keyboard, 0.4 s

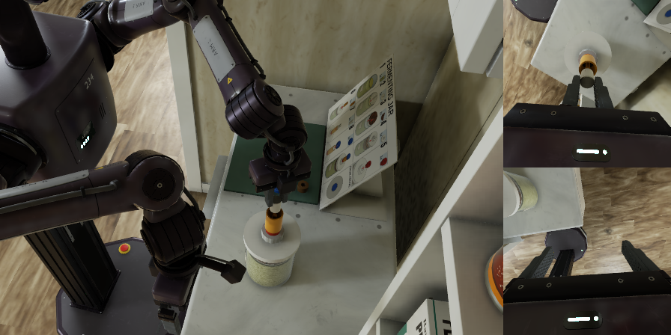R -93 729 305, 0 100 0, -24 0 -97, 110. L 69 772 533, 0 100 0, 94 0 35, 22. Base. Camera 1095, 2 78 62, 100 -2 0

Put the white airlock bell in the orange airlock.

L> f1 w2 x4
